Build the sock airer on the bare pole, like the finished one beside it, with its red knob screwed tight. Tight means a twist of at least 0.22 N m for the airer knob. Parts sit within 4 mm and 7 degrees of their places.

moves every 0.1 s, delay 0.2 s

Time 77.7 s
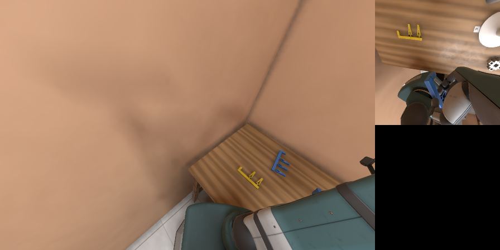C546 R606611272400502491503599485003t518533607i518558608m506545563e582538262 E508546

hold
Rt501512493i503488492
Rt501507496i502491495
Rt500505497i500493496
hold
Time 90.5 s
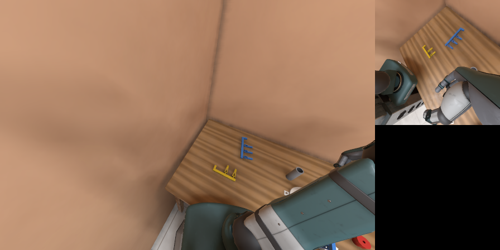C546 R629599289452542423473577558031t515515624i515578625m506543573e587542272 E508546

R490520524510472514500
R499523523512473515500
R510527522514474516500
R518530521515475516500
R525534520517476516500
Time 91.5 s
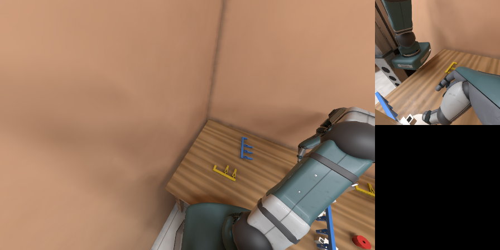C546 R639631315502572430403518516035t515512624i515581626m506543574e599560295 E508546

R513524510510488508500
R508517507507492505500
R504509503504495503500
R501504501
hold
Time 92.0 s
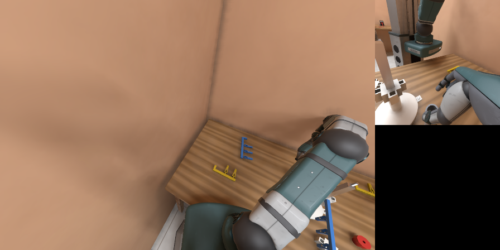C546 R647645321503584446400500495035t515512624i515581626m506543574e608573300 E508546

hold
R500510500
R501520500
R501524500
R501522500
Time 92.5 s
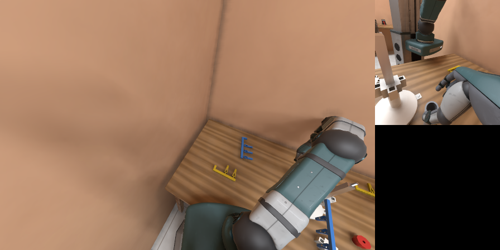C546 R647648321503585447400500494035t515512624i515581626m506543574e608574301 E508546

R500517500
R500512500
R500508500
R500506500
hold
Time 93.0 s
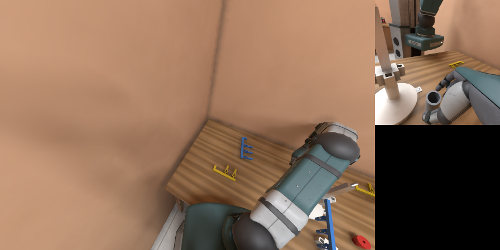C546 R647658321503585447400500494035t515512624i515581626m506543574e610579303 E508546

R500501499
hold
hold
Rt500505500i500495500
hold
Rt500505500i500495500
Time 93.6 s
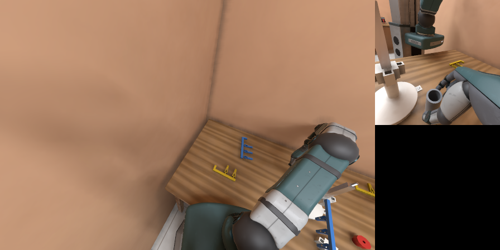C546 R647659321503585447400500494035t515512624i515581626m506543574e611580303 E508546

Rt500504500i500495500
Rt500504500i500494500
Rt500504500i500494500
Rt500504500i500494500
Rt500504500i500494500
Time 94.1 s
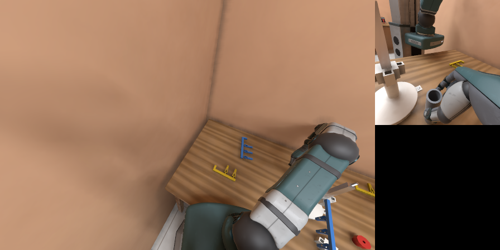C546 R647659321503585447400500494024t515519624i515573626m506543574e611580303 E508546

Rt500504500i500499500
Rt500505499i500494498
Rt500511497i501487496m500500497
Rt501516496i502482495
Rt501517496m500500497
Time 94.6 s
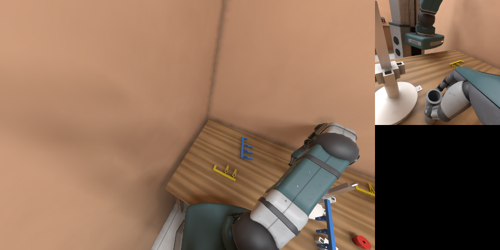C546 R647659321503585447400500494019t516522625i515569626m506543574e611580303 E508546

Rt501517496m500500497
Rm500500497
Rm500500497
hold
R500498500m500500497
R500492500
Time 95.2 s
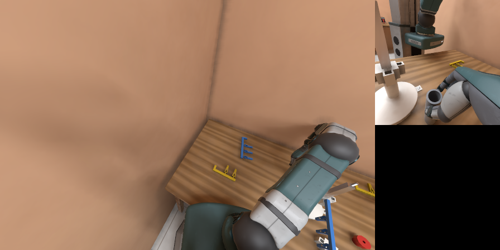C546 R647659321503585447400500494017t515523624i515567625m507544568e611580303 E508546

R500484500500500499500m500500497
R502475500499502497500
R506470499498506495500
R514470497496513488500m500501499
R521473496495520481500
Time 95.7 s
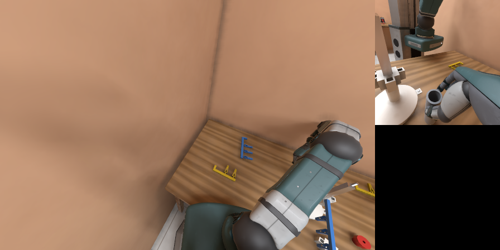C546 R648652321504585447400502496017t515523624i515567625m507544564e609577302 E508546

R524474496494524479500
R524474496495526479500
R522474495495526479500
R521474495496527480500
R521473495497528481500
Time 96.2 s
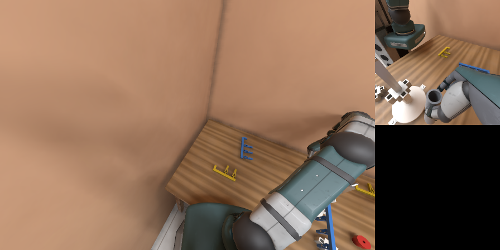C546 R659637318508577437410533529018t515523624i515567625m507545563e609571296 E508546

R520473495498528482500
R519472494498529483500
R519472494499529483500
R519471494500529484500
R518470494501530484500
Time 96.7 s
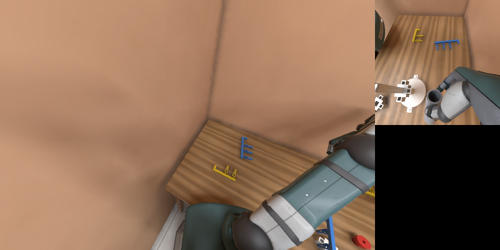C546 R669623315499572431453561564018t515523624i515567625m507545563e610567289 E508546

R517470494502530485500
R517468493503530486500
R517468492504531486500
R518467492505531486500
R517466492506530487500
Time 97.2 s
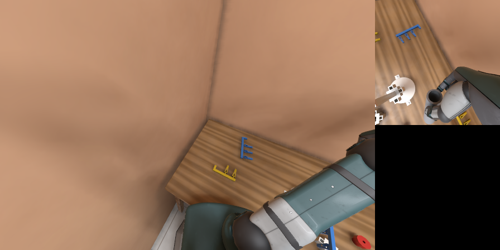C546 R679607312482576438511564576018t515523624i515567625m507545563e609562283 E508546

R516465491507530488500
R516464490509531488500
R516463489510530488500
R515462489511529489500
R514463489511528490500
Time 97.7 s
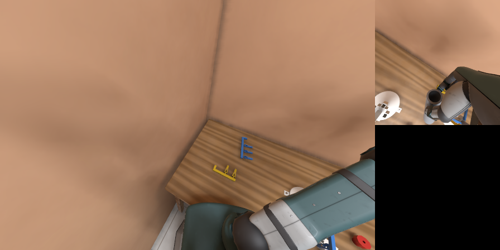C546 R687589308472588463565546560018t515523624i515567625m507545563e607558277 E508546

R511468490510523492500
R508475492508517494500t500517496
R505486495504509496500
hold
R500500500500500500500
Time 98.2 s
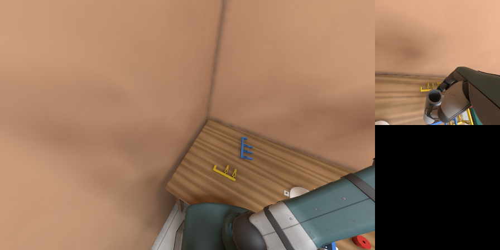C546 R694571304477597492592524529018t515523624i515567625m507545563e605554272 E508546

hold
hold
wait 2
R500501499
hold
hold
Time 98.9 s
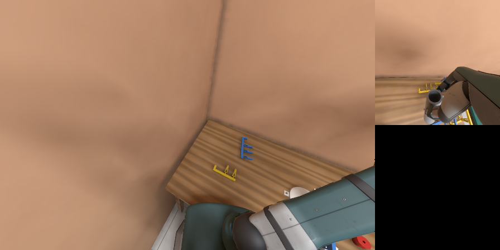C546 R695570304478597494593523527018t515523624i515567625m507545563e605554272 E508546

hold
B498500502
B493500508
B485500518
B476499528
R499499500 B468499537
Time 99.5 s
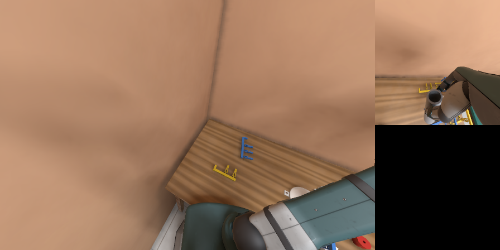C546 R695570304478597494593523527018t515523624i515567625m507545563e605554272 E508546

B460498545
B454498553
B448497560
R500500500 B442497566
B438496571
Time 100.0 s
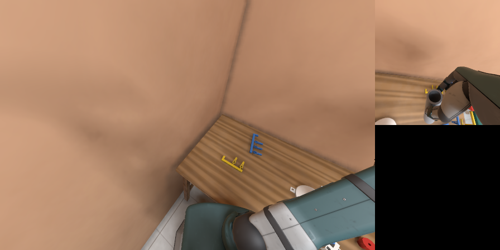C546 R694570304478597494593523528018t515523624i515567625m507545563e605554272 E508546

B434496575
R500500501 B432495578
B430495580
B429494582
B429494581
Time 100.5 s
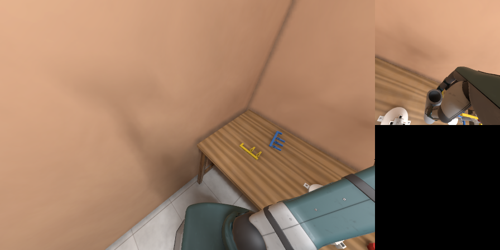C546 R695570304478597494593523528018t515523624i515567625m507545563e605554272 E508546

R500500500 B430495578
B433495575
B436495573
B440495569
B444496561
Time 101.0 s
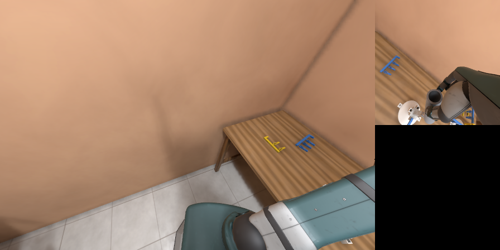C546 R694570304478597494593523528018t515523624i515567625m507545563e605554272 E508546

R501500500 B450497555
B457497548
B464498541
R500500501 B471498531
B479499522
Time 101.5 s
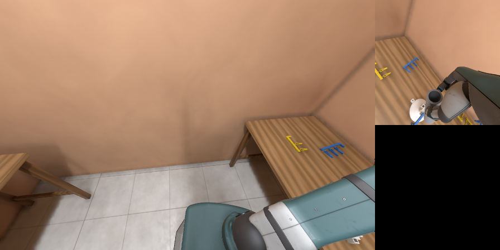C546 R695570304478597494593523528018t515523624i515567625m507545563e605554272 E508546

R500500500 B488499513
R501501500
hold
hold
hold
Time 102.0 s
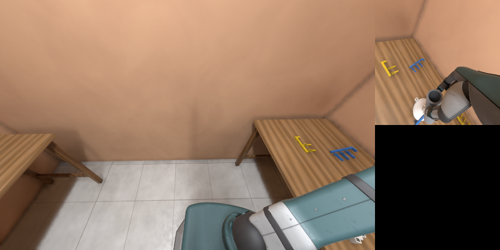C546 R695570304478597494593523528018t515523624i515567625m507545563e605554272 E508546

hold
hold
hold
hold
R502501499501501500500 B500500500
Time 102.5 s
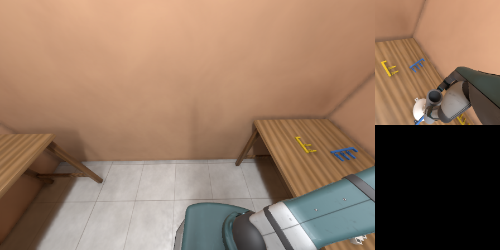C546 R695570304478597494593523527018t515523624i515567625m507545563e605554272 E508546

R511505492504509497500
R521509484508517494500
R526512477511523493500
R528514473513526491500
R527515469515527490500
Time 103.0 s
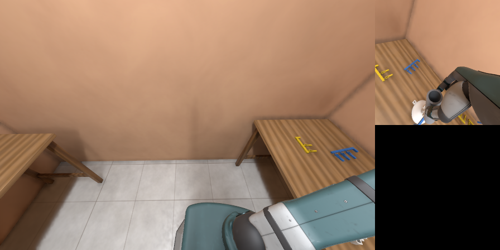C546 R699572301482598502597518517018t515523624i515567625m507545563e603552269 E508546

R523515465516527490500
R519514463516526490500
R515515462516525489500
R510515467514521491500
R505516474511515493500
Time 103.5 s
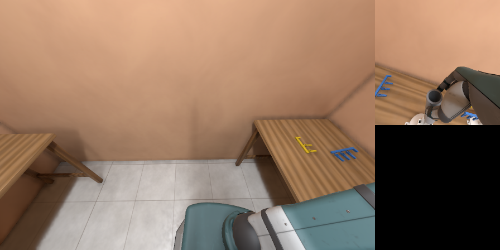C546 R713580286506594533596504471018t515523624i515567625m507545563e595545261 E508546

R503517484506509496500
R501514493
R500509498
hold
hold
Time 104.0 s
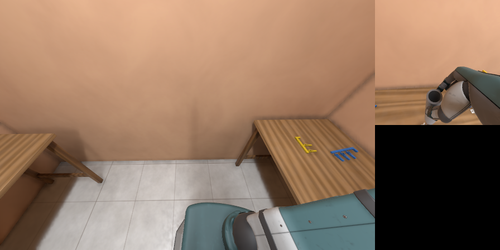C546 R717588276525586544587501450018t515523624i515567625m507545563e590542258 E508546

R500499499
R500501499
R500507499501501499500
R499512500503503498500
R499513500
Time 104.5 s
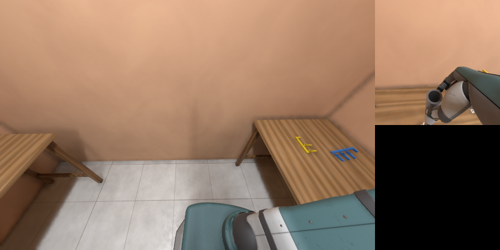C546 R717589276525586544587501450018t515523624i515567625m507545563e590542258 E508546

R500511500
R500510500
R500508500
R500507500
R500507500
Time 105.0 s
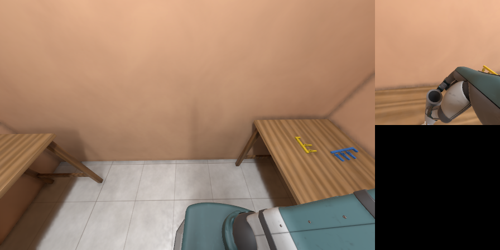C546 R717595276527585546585501448018t515523624i515567625m507545563e589542258 E508546

hold
hold
hold
hold
hold
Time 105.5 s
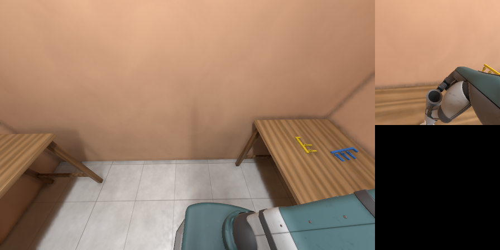C546 R717598276527585546585501448018t515523624i515567625m507545563e590542258 E508546

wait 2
R500506500
R500514500
R500521500
R500526501
R500528501
R500529500
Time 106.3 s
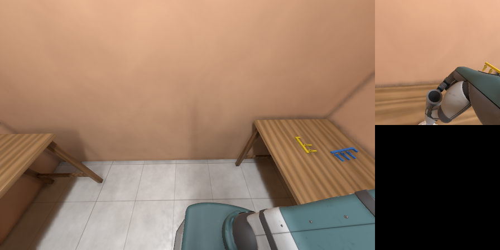C546 R717603276527585546585501448018t515523624i515567625m507545563e590542258 E508546

R499530499
R500528500
R500524500
R500520500
R500514500
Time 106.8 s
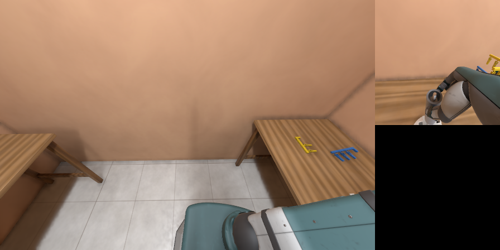C546 R717618276527585546585501448018t515523624i515567625m507545563e594545258 E508546

R500509500
R499506500
R499505499
hold
hold
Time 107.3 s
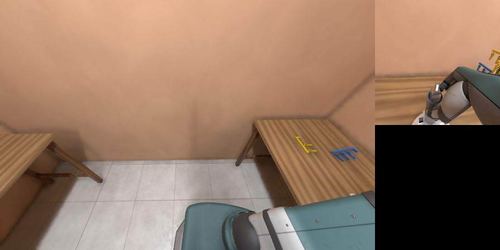C546 R717626276527585546585501448018t515523624i515567625m507545563e597546258 E508546

hold
Rt501513497i502488497
Rt501504499i501496499
Rt500499500i500501500
Rt500497500i500503500
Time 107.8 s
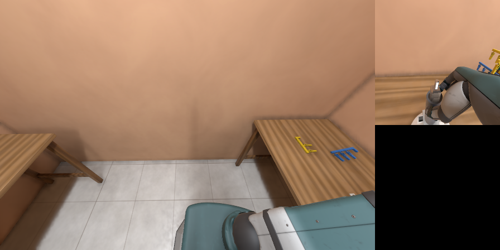C546 R717627276527585546585501448018t515523624i515567625m507545563e597546258 E508546

Rt500495500i500505500
Rt500490500i500512500m500499505
Rt500494500i500509500m500500506
Rt500497500m500500506
Rm500500506
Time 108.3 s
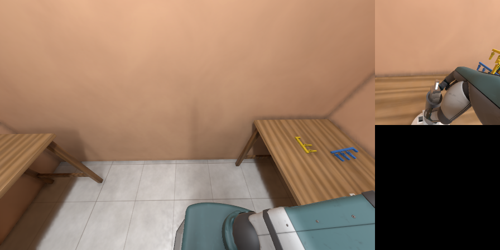C546 R717626276527585546585501448027t515517624i515574625m507544564e597546258 E508546

hold
Rm500500503
hold
hold
Rm499500501
R500499500
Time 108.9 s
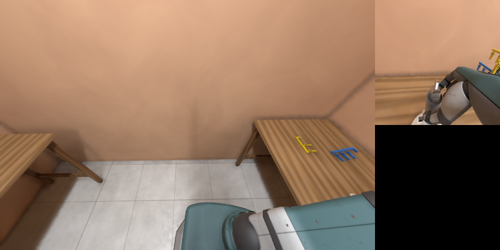C546 R717627276527585546585501448033t515514624i515579625m507544574e597546258 E508546

R498494497
R496487493500501499500
R493482488499501500500
R491483482498501500500
R491495472493499501500
R491510463488495501500
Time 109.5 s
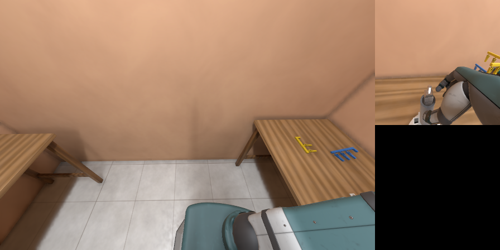C546 R715621272528585545585500447033t515514624i515579625m506544574e594544257 E508546

R490521456485493502500t500501500
R488526452483492502500
R486526451483492503500
R484525453484492503500
R484521459486493503500
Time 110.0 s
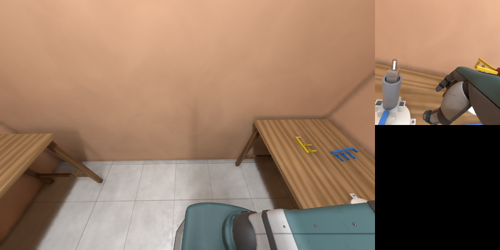C546 R709629250522594525590490457033t515514624i515579625m506544574e592543253 E508546

R486517465488494503500
R489513472490495503500
R491510479493496502500
R494506488496498501500
hold
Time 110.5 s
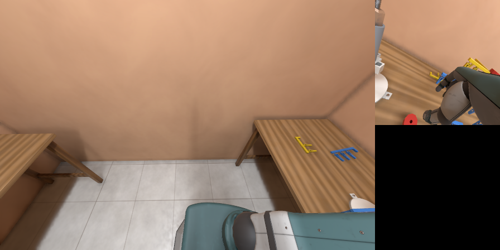C546 R702639231515599505595487471032t515514624i515579625m506544574e592544247 E508546

hold
hold
R505504489497499501500t500510500i500490500
R511508478494497502500t501505500i501495500m500500499
R514513469491495503500t500503500i500496500m501500500
R515515464490494503500t500503500i500496500
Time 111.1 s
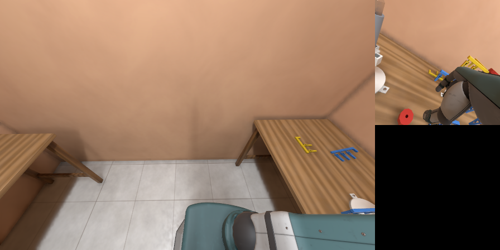C546 R702640227515599502595486473029t515516624i515577625m506544574e594544246 E508546

R514518457489494504500m500500501
R514521452488493505500t500504500
R512522450487492505500t500504499i500495499m499500500
R509522451488492505500t501510498i501489498m500500497
R506521455489493505500t500502500i500497500m500500499
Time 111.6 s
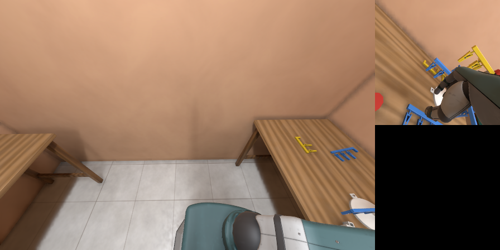C546 R709649206508598484599490486020t515523624i515570625m506544574e605554238 E508546

R504519460491494504500t501507499i501494499m500500498
R502516466492495503500t499496501i499506501m500500502
R500513473494496503500
R500509480495497502500
R500506486496498501500
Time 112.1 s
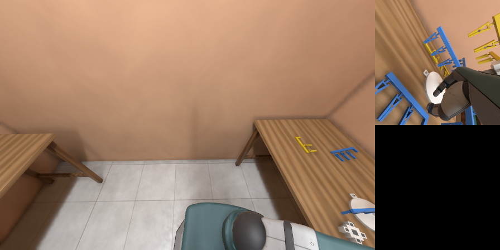C546 R713660183502594467600498499009t516529623i516563625m506544572e613566228 E508546

R499504492
Rt500499500
R500500500500500500500
hold
R500501500
